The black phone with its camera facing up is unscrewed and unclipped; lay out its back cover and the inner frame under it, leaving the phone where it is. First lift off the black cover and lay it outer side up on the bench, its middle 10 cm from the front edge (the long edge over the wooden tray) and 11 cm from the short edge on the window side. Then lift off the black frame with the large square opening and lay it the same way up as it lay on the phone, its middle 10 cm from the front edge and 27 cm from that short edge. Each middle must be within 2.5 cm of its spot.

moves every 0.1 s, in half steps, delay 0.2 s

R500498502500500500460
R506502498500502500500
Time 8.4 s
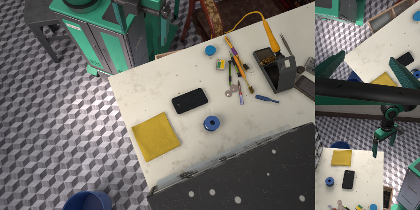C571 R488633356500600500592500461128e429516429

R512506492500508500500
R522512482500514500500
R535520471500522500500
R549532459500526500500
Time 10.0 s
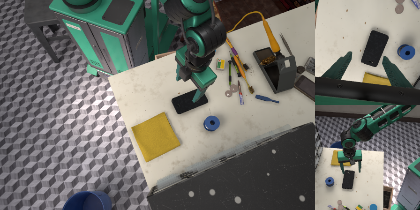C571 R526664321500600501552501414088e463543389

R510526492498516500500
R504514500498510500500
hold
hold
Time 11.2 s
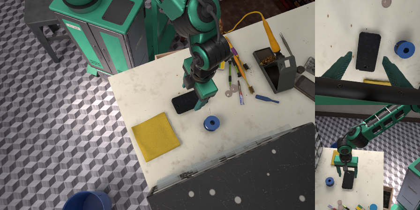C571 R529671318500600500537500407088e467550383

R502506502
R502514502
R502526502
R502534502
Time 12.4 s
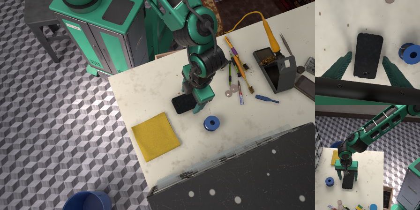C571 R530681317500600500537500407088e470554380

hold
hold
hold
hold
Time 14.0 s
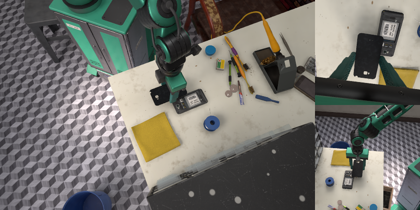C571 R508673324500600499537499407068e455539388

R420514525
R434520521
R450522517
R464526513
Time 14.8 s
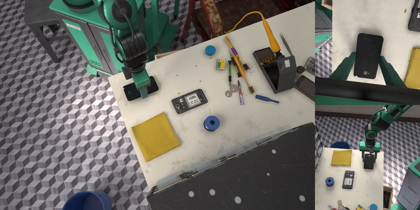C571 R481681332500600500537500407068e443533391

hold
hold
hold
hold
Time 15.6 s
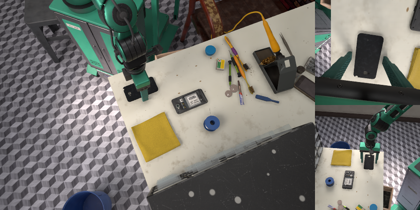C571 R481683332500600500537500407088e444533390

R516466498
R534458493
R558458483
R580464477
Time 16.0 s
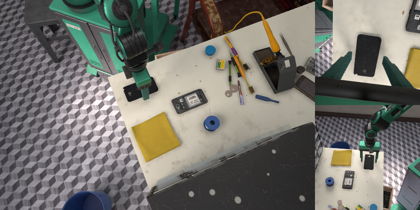C571 R483678331500600500537500407088e443532392

R592476476
R598480476
R598486474
R598492474
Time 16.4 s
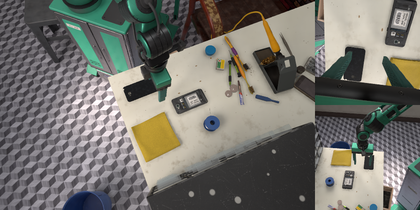C571 R497672327500600500537500407088e448534391

R594498476
R582500479
R566504481
R556508485
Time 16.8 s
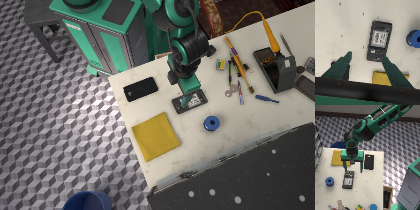C571 R519670321500600501537501407088e459543385

R534510493
R520510498
R508504498
hold
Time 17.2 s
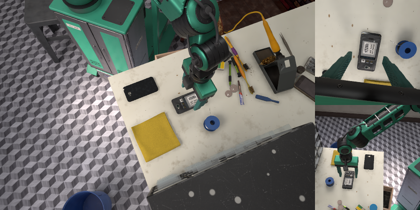C571 R529672318500600500537501407088e467550382

hold
hold
R500512502
R500524502e506520482
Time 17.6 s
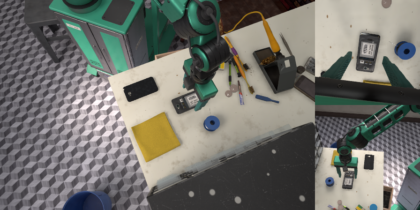C571 R530672318500600500537500407088e467550382

R500534502
R500534502
R500528502
R500518502
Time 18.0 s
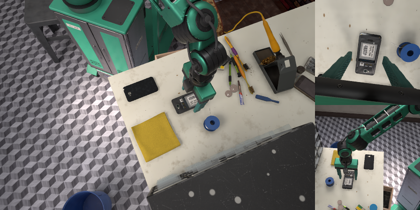C571 R530678318500600500538500407088e469552381

R502508502
hold
hold
R500498502500500500471
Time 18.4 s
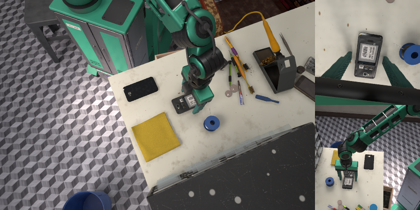C571 R529682318500600500537500407088e469554380

hold
hold
hold
hold
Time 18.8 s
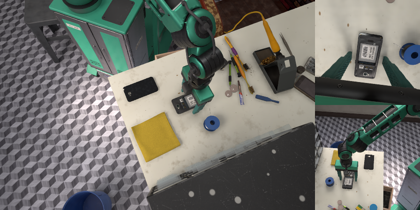C571 R529682318500600500537500407088e469554380

hold
hold
hold
R502488502
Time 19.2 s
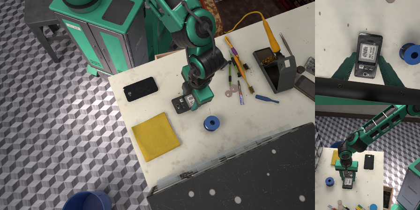C571 R529682318500600500537500407063e469554380

R500478504
R496466518
R487462536
R479466562
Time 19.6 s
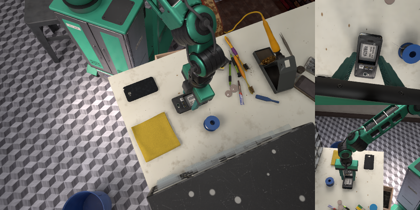C571 R529679318500600500537500407063e469553381

R469478581
R466494589
R468506587
R473518574
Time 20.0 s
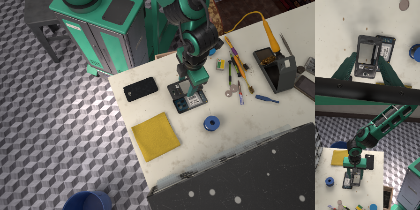C571 R524673331501600500537499407063e463543388

R477526560
R485530542
R494530526
R498524512
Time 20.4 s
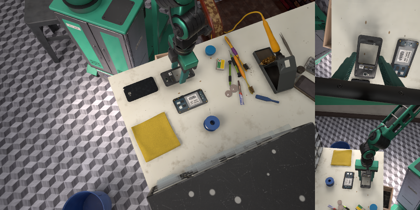C571 R519678346500600500537500407063e459537393

R500518504
hold
hold
hold
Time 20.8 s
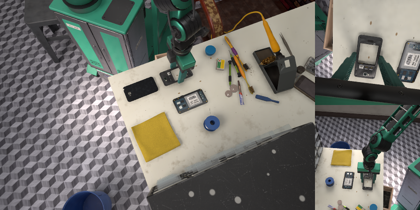C571 R518682348500600500537500407063e460539392

R500500502498500500525
hold
hold
hold
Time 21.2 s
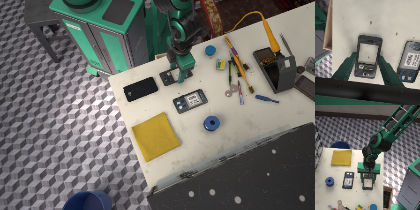C571 R518683348500600500537500407063e460539392

hold
hold
R502492502
R502482502
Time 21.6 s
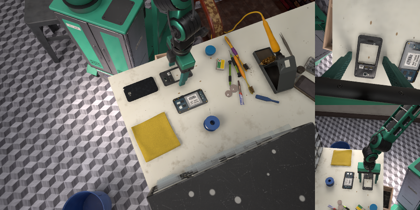C571 R518683348500600500537499407088e460539392

R502462502
R500442500
R500426502
R500420502
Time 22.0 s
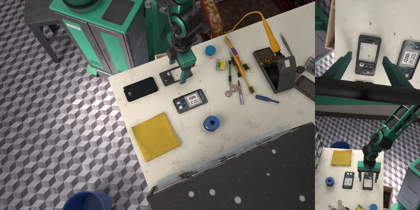C571 R518677348500600500537499407088e459537394

R500430502
R500450502
R502472502
hold
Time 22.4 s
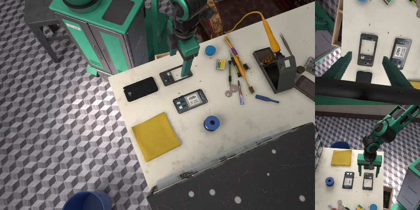C571 R518662348500600499537499407088e453531400

hold
hold
hold
hold
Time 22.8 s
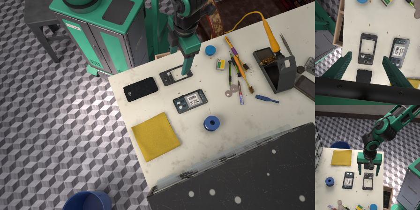C571 R518660348500600499537499407088e452530402

hold
hold
hold
hold
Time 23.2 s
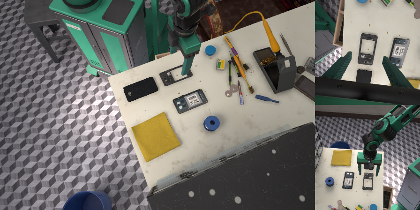C571 R518660348500600500537499407088e452530402

hold
hold
hold
hold
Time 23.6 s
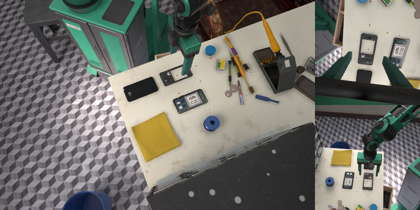C571 R518660348500600500537499407088e452530402

hold
hold
hold
hold
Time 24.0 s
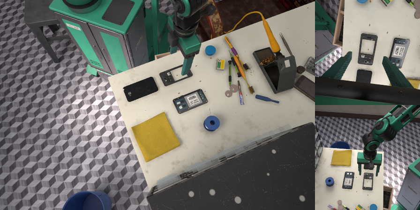C571 R518660348500600500537499407088e452530402

done
